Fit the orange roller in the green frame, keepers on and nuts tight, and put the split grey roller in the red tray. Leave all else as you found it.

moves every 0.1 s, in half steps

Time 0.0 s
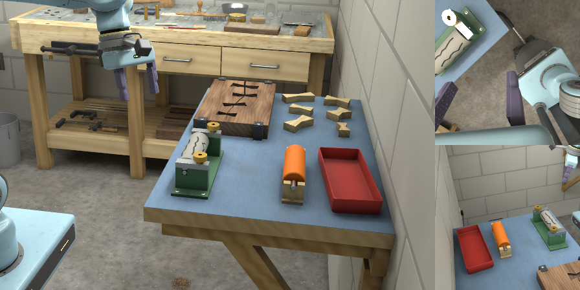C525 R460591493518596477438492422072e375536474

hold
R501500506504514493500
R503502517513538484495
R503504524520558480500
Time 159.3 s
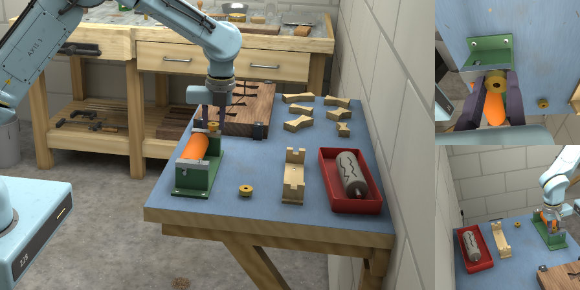C525 R506624538501600500599499486027e437536513

R497504486499600502500
R498504492499558502500
hold
R499504497501502503500
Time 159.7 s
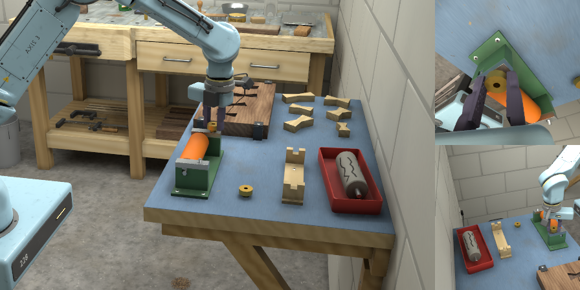C525 R506624537501600500582499443027e435536515

hold
hold
R501504498499500502511
hold
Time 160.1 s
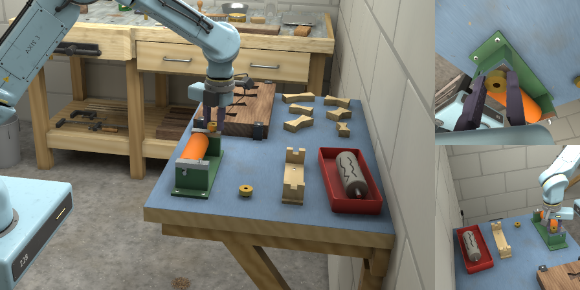C525 R506624537501600500582499442027e435536515

hold
hold
R500500500502494501500
R506500499500480500500
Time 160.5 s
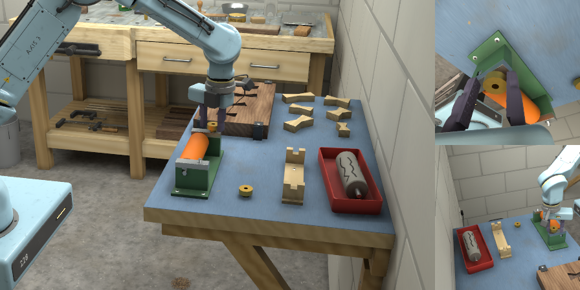C525 R506624536500600500584500445038e436536515

R509500501500460500500
R507500507500428500500
R506498513501402498500
R501498517501390498500
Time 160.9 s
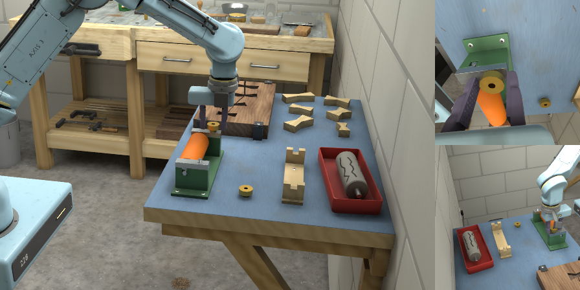C525 R508624538500600500600500501038e439537512

R498500518500390500500
R495500516500390500500
R491500513501392498500
R488500511501392498500
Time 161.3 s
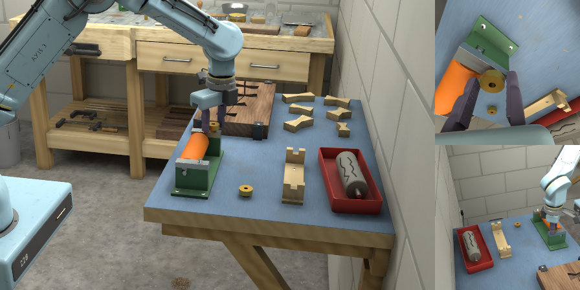C525 R506624541500600500574500568038e441537508

R486500510498392499500
R484500506498390499500
R482500502501392498500e508498467
R482500498501392498500
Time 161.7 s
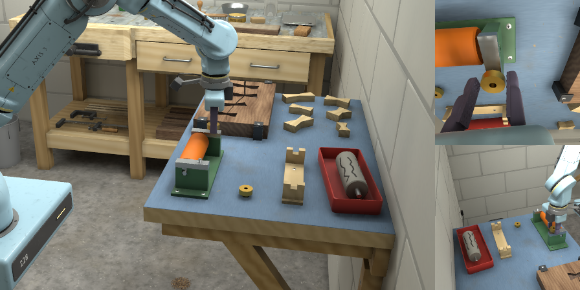C525 R503624543500600500500500600038e442537502

R484500495500390500500
R486500493500392500500
R488500490500392500500
R490500486501390498500
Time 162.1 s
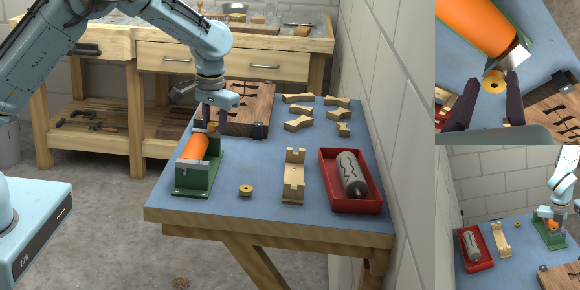C525 R500624541500600500419500559038e443537495

R493500486501394498500
R494500484500392500500
R498500484500396500500
R502500482500394500500
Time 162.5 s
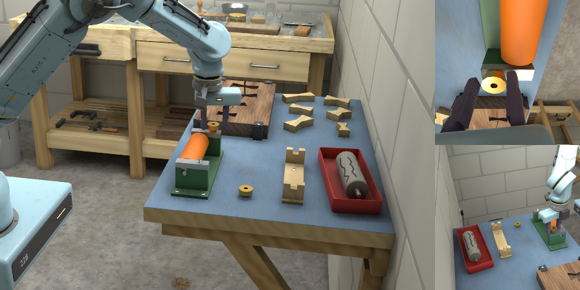C525 R499624538500600500402500482038e445537488

R504500483500396500500
R506500487500400500500e521520461
R509500489500404500494e525524459
R512500493503436499500e517516478
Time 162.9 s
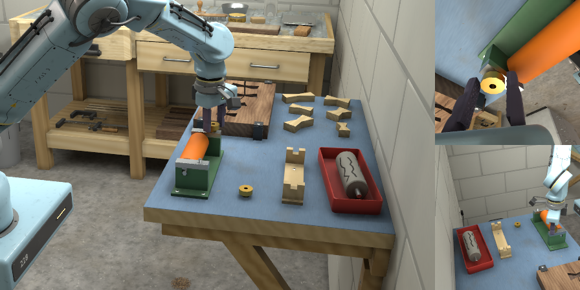C525 R500624535500600500438500421034e449541481

R508500503503472499463e508508496
R504500505500496500500e505504503
hold
R497500501
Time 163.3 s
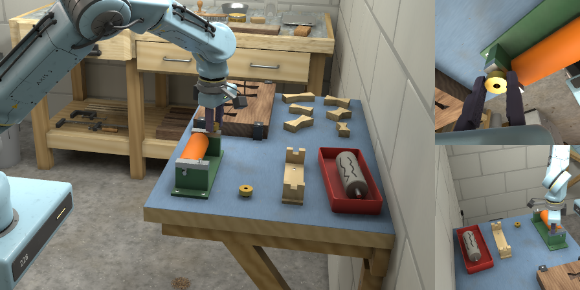C525 R501624536500600500443500418027e450542480

hold
hold
R495500504499544502500
R490500508499586502500
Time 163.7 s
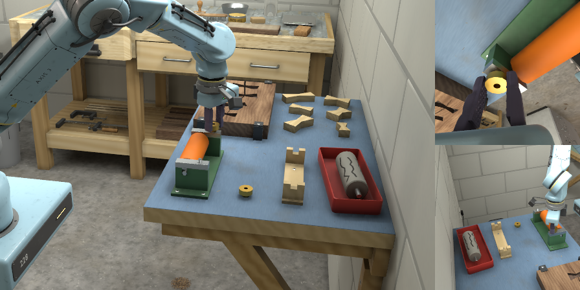C525 R501624536500600500433500426027e449542481

R492502512499602502500
R494502513499604502500
R498502513499604502500
R500502514499608502500
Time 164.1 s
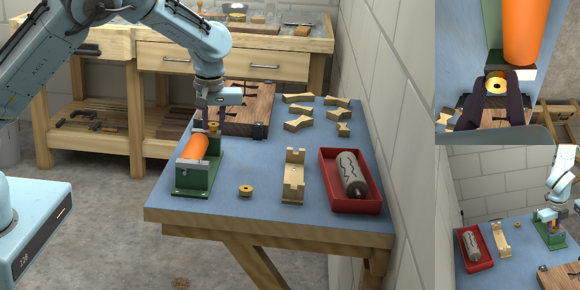C525 R500624538501600500400501495027e446538487

R505502515499608502500
R507502514501608503500e496500528
R511502512501606503500e500502526
R514502512501612503500e497502529
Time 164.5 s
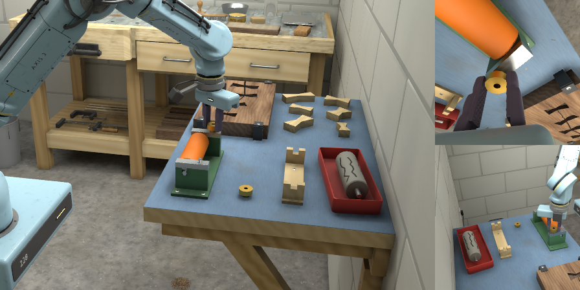C525 R500624541500600500434501575027e443537494

R516502508501614503500e497502529
R517502507502612501500
R518502502500612500500
R520502499500614500500
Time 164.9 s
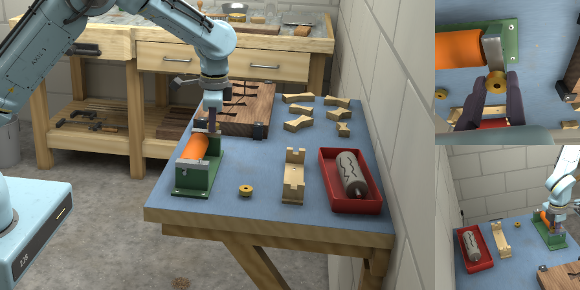C525 R503624542500600500513500599027e442537501

R519502496500612500500
R518502490500612500500
R515502488502612501500
R514504485501614503500
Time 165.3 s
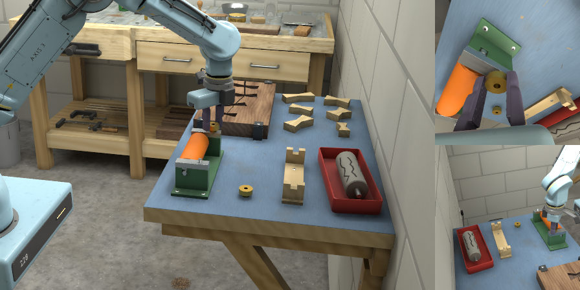C525 R505624541500600500583500556027e440537507

R511504483499612502500
R507504483499612502500e493498517
R504504483499600502500e493498514
R501504484499584502500e493500514
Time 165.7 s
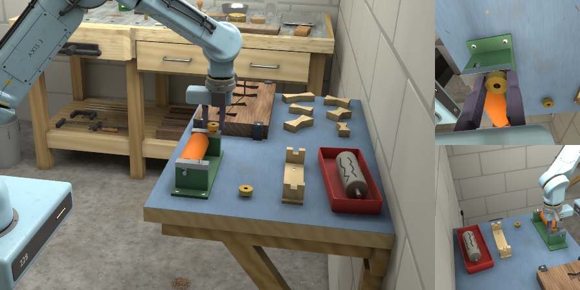C525 R506624539501600501599499489027e438536511

R500504486499576502500
R497504486499572502500
R498504489499554502500
R497504493499524502500
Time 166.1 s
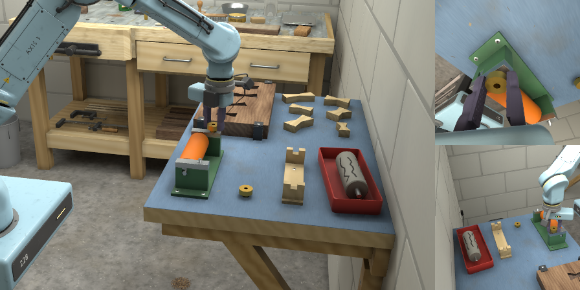C525 R506624537501600500581499441027e436536514

R499504494
hold
hold
R496504492499544504500
R492504490499578504500
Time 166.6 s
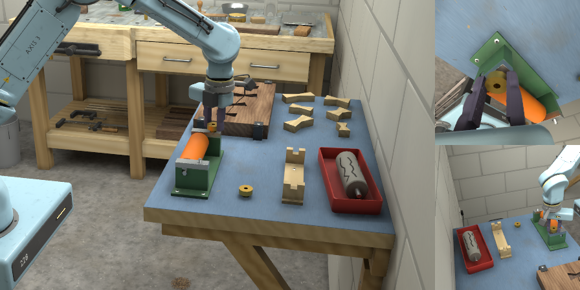C525 R506624537501600500572499430027e435536515

R494504491501556503500
R496504495499524502500
R498504496499506502500
hold
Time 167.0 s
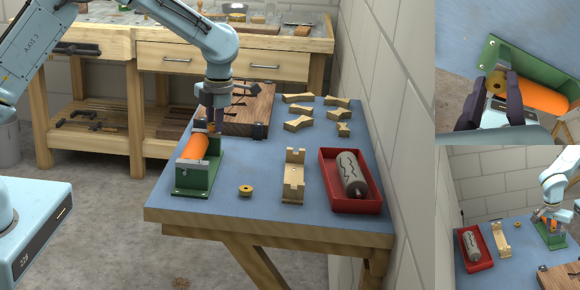C525 R505624536501600500552500415027e434536517

R498504496499502502511
hold
hold
R500500500
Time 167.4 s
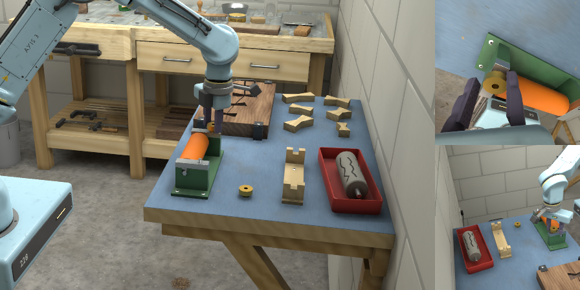C525 R505625535500600500551500414038e434536517

R502500501500496500500
R506500499500484500500
R509500497500468500500
R509500501500440500500
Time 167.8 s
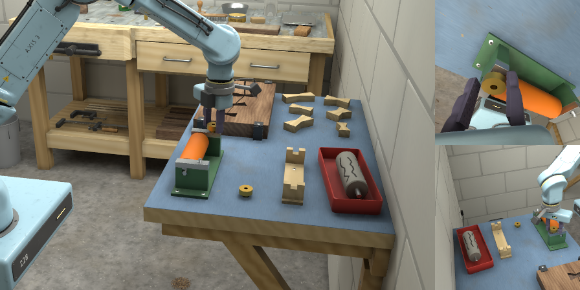C525 R506625535500600500562500422038e436536516

R509498508501418498500
R507498512501408498500
R506500513500406500500
R503500514500404500500
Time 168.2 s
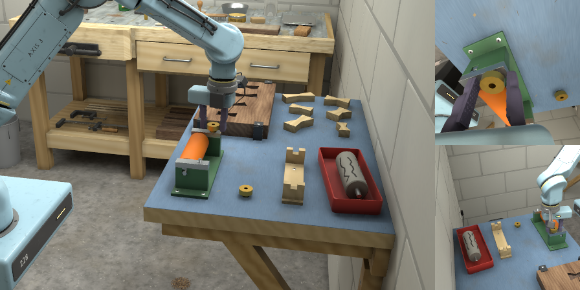C525 R507624537500600500597500476038e439537512

R500500514500404500500
R498500513500406500500e513504477
R497500512501414498494e513502477
R494500506501446498500
